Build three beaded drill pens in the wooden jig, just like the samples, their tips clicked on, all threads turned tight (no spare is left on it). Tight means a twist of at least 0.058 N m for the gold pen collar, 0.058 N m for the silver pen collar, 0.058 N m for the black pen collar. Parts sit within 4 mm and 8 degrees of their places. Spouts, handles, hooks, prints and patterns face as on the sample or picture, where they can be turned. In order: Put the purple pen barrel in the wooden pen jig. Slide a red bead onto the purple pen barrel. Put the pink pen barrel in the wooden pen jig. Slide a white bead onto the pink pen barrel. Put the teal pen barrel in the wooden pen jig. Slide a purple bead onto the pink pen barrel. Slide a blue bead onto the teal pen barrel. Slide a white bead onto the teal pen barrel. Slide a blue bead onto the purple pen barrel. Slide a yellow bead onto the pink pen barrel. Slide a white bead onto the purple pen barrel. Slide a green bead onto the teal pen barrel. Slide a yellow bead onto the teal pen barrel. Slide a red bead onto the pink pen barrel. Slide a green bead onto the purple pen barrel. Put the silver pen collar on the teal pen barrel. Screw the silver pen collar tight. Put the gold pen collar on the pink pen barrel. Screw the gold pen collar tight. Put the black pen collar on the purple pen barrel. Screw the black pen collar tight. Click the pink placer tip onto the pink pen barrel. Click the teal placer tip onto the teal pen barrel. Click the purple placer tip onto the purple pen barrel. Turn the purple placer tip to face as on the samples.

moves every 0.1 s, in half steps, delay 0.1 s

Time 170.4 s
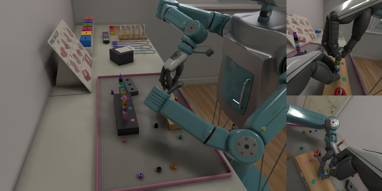C533 R533603429500600500410500457004t512538624i524553624m506560626e533545509 L533621429561567542556500417005t514463624i524444625m507441625e576609355

R500500500500500500500t509515494m499487494 L500500500500500500500
hold
Rt510516494i498495498 Lt506478491m499514494
hold
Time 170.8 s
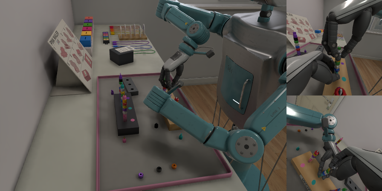C533 R533603430500600500408500460004t512538623i524553624m506560626e533545509 L533621429561567542556500417005t513462624i524444625m507440625e575609355

hold
R500500500500498500500t510515495m499488494
R500500500500484500500t505507498i499497499m500494498 Lt507474489i496514494m497516492
R500500500500472500500t499500500i501500500m501500500 Lt507474488m497517491
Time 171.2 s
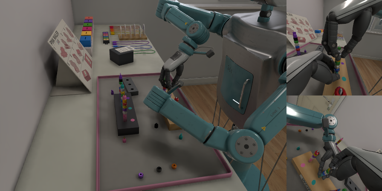C533 R533603429500600500409500459004t512538623i523554624m506560625e533545509 L533621429561567542556500417005t514462624i524443625m508440626e575609355

R498502502500478500500t500499500i500501500m500501500 Lt507473488
R494504501t501499500i500502500m500501500
R494498501500498500500t502498500i500503500m499502500
R496490501t502498500i500504500m500503500 Lt505479492i499511496m500512495
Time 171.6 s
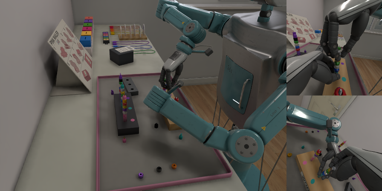C533 R533603430500600500416499447008t511535624i523555624m507562626e533546513 L533621429561567542556500417005t515462624i522443625m505441625e576609355

R498480500t503491500i501513501m500508500 Lt502493498i500504499m501504499
R500474498t503496500i500507501m500501500 Lt499500500i500499500m500499500
R505476495t502494500i500507500m500502499 Lt499501500i499499500m500498500
R508482489t501497500 Lt500501500i499498500m499498500
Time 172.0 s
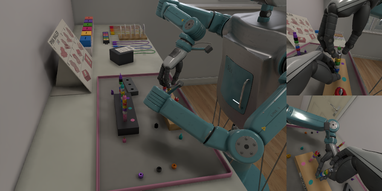C533 R533599429500600499416499446022t514529624i524565625m506567626e534544514 L533621429561567542556500417009t515464625i523442626m505440625e576609355

R517486474500494500500t501498500i500502500 Lt500502500i499498500m500498500
R528486458500488500500 L498500500
R543490439500482500500e500486439 L495492495t500508500i500493500m500493500
R552496426500478500500 L488482490t500508500i501492500m501493500
